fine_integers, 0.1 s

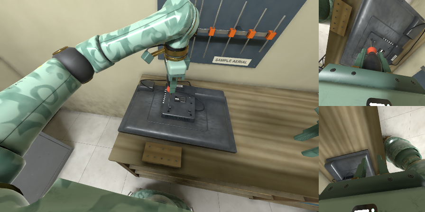R 354 -329 967, -1 1 -100, -100 0 1, 30. L 513 35 957, 1 1 -100, 95 31 1, 35. Base. Head 11 53. Camera 184 14 1261, 59 12 -80, 20 -98 0
35437,-32880,96739,-22226,22190,145,2984,51263,3522,95718,18467,25355,185,3469,0,0,0,2001,9214

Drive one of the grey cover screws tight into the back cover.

35450,-32874,96761,-22226,22191,140,2984,51304,3603,96162,16078,26953,189,0,-2,3,0,1998,9209
